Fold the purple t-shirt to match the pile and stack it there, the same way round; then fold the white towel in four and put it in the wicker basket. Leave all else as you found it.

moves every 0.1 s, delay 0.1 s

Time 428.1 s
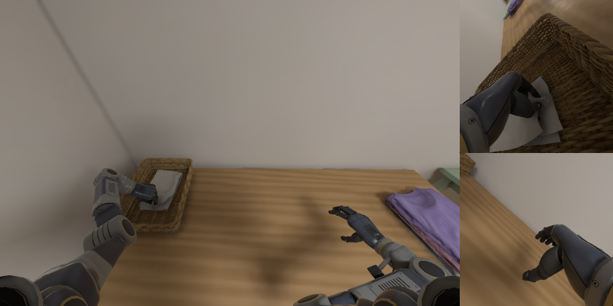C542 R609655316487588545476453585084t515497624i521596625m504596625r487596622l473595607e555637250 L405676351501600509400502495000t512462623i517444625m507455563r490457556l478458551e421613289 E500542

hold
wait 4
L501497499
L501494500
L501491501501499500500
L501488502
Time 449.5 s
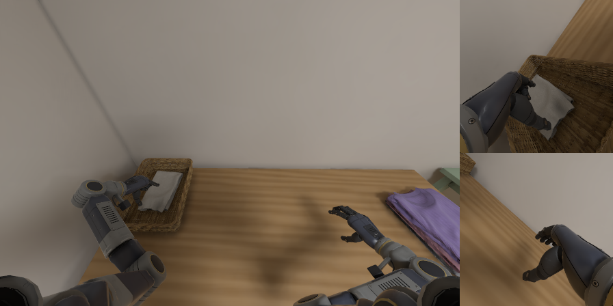C542 R609655316487588545476453585084t515497624i521596625m504596625r487596622l473595607e555637250 L410652350503599516454516413063t515507624i515402626m506457574r490460566l478461560e443631271 E500542

L511519506504491497500
L509519504504491498500
L508519503504491499500
L506519502505492499500
L505518502504492499500
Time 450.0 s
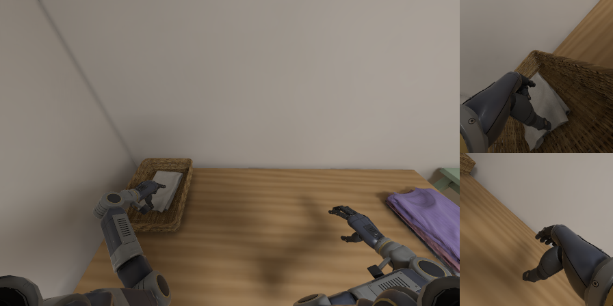C542 R609655316487588545476453585084t515497624i521596625m504596625r487596621l473595607e555637250 L416663353504597524470524408063t515507624i515402626m506457574r490460566l478461560e449635260 E500542

L504516501504493499500
L503514501503495499500
L502513501502497499500
L501512500
L500510499
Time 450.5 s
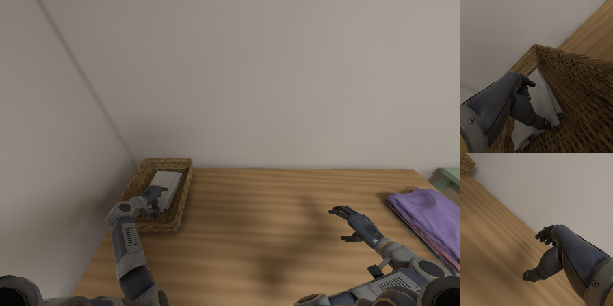C542 R609655317487588545476453585084t515497624i521596625m504596625r487596622l473595607e555637251 L417671355503596529480529406063t515507624i515402626m506457574r490460566l478461560e451636253 E500542

L500508499
L500506499
L501504499
L503502499
L505500499t500501500
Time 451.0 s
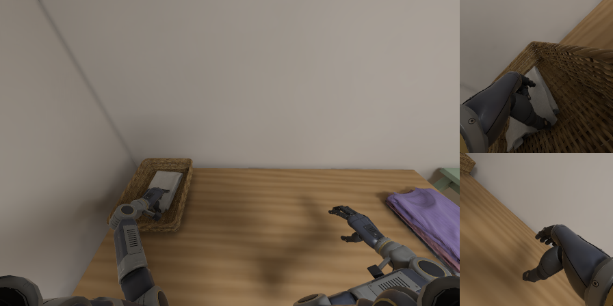C542 R609655317487588545476453585084t515497624i521596625m504596625r487596622l473595607e555637251 L418675355503596529480529407063t515507624i515402626m506457574r490460566l478461560e451636252 E500542

L506499499
L506500499
L506500499
L505499499
L505499499
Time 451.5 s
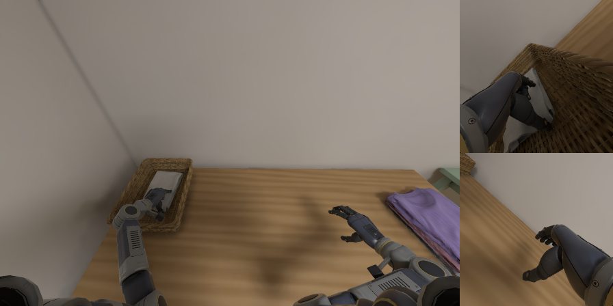C542 R609655317487588545476453585084t515497624i521596625m504596625r487596622l473595607e555637251 L421675354503596529480529407064t515508624i515402626m506457574r490460566l478461560e451637250 E500542

L505499499
L505500498
L505500498
L506499499
L505499499
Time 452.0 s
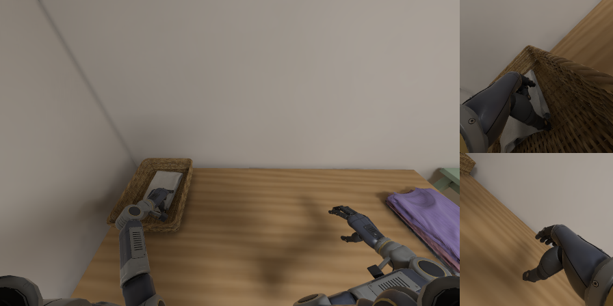C542 R609655317487588545476453585084t515497624i521596625m504596625r487596622l473595607e555637251 L424675354503596529480529407064t515508624i515402626m506457574r490460566l478461560e451637248 E500542

L505499499
L505499499
L503497499
L501494498
L500489498
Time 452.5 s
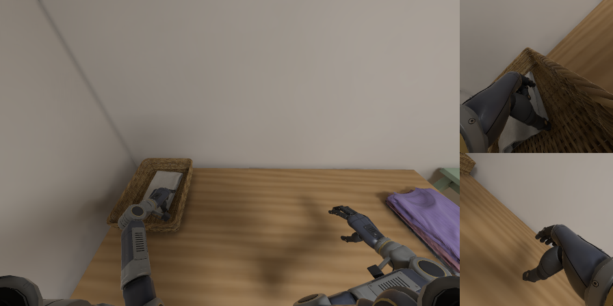C542 R609655317487588545476453585084t515497624i521596625m504596625r487596622l473595607e555637251 L426674354503596529480529407064t515508624i515402626m506457574r490460566l478461560e451637247 E500542

L498482498
L496474496
L492468494
L486465492497502501500
L481463490494504502500
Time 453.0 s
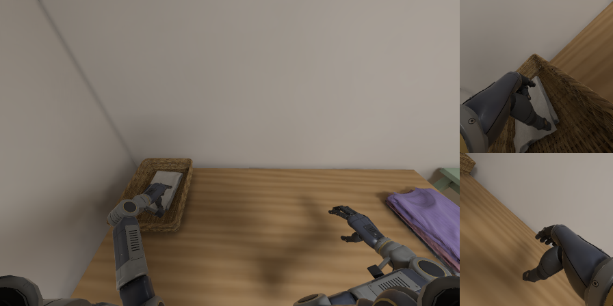C542 R609655317487588545476453585084t515497624i521596625m504596625r487596621l473595607e555637251 L424661352503596529479529406064t515508624i515402626m506457574r490460566l478461560e451637248 E500542

L478465490493506502500
L477470490494507501500e494491538
L485481493496505500500
hold
hold
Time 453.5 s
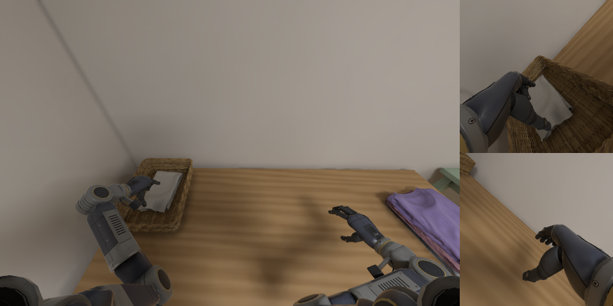C542 R609655316487588545476453585084t515497624i521596625m504596625r487596621l473595607e555637250 L414647347503598520470520407064t515508624i515402626m506457574r490460566l478461560e449634263 E500542

hold
hold
hold
R498497497m500501500r500501500l499502499 L504494493i500496499
R496495495500501500500t500499500i500502500m500502500r500502500l499503499 L509489486501499499500t500502500i500495499
R494493493 L513486482501498499500
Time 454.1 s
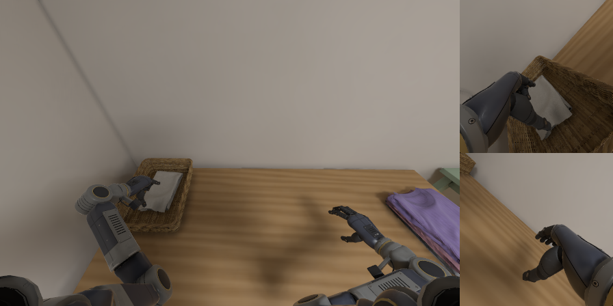C542 R609655316487588545476453585084t515497624i521596625m504596625r487597622l473595607e554637250 L415646346503598519470519407065t515508624i515401626m506457574r490460566l478461560e449634263 E500542

R494492492499501500500t500498500i500502500m500502500r500502500l500504498 L515485481501498499500t500502500i500497499
R494493491499502500500l500502499 L517484479501498498500
R493492492t500498500i500502500m500502500r500502500l500502499 L518485478502497498500t500502499i500496498
R492491491500502500500i500501500 L519486476502497498500
R492490490499502499500t500498500i500502500m501502500r500502500l500503498 L522488474502498498500
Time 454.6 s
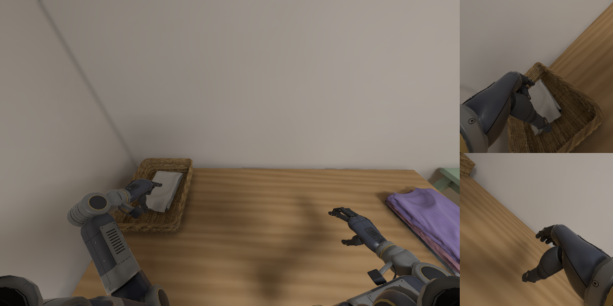C542 R606651312489589545479454586089t515495624i521599625m503599625r487599622l472598606e551637245 L424638336504597522475522406069t515511623i515398625m506457574r490460566l478461560e451637251 E500542

R492490490499502500500 L524491472502498498500
R491490490499502500500t500498500i500502500m500503500r500503500l500503498 L524493471502497499500
R491490490t500498500l499504498 L525494471502497499500
R491490490500501500500t500498500i500501500m500503500r500502500l499505498 L525494471502498499500
R492490490499502500500 L526495471503498499500
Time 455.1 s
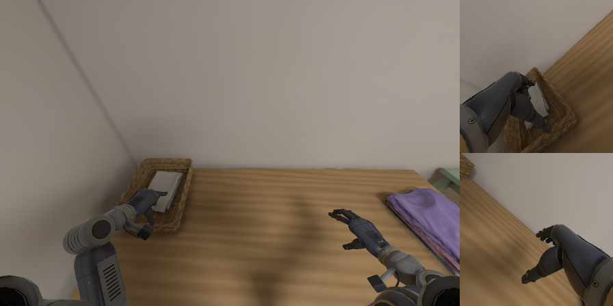C542 R601646308491590543482456588096t515492624i521603625m504602625r487603622l473599605e548637237 L437633322505596526481527406070t515512623i515399625m506457574r490460566l478461560e451636227 E500542

R492490490499502500500t500498500i500502500m500502500r500502500l499503498 L525495471503498499500
R492490490500502500500 L524496472502498499500
R492491491500502500500t500498499i500502499m500502499r501502500l500502499 L522497475502498500500
R493492493499501500500m500501500l501500500 L515498484
R494494494499501500500l501500500 L506499494501499499500
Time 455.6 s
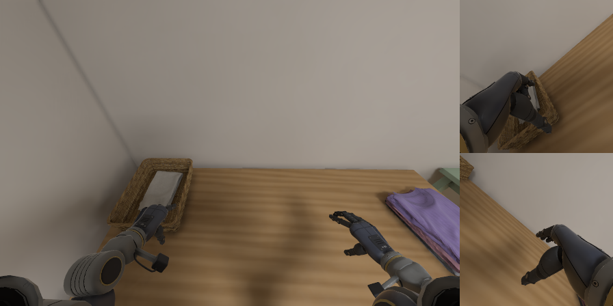C542 R597641303493590543485457589096t515489623i521603625m504605625r487606622l472604602e544636231 L450631307504595531485531406070t515512623i515399625m506457574r490460566l478461560e449623198 E500542

R497497496
Rl499501500
hold
hold
hold
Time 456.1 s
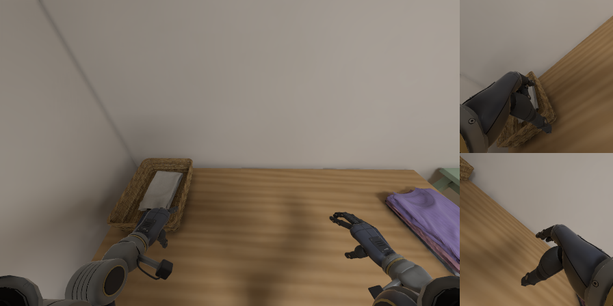C542 R595639301493591542486458589096t515488623i521601626m504606625r488606622l472604602e543635229 L452631306505595532486532406070t515512623i515399625m506457574r490460566l478461560e449620195 E500542

hold
hold
hold
hold
hold
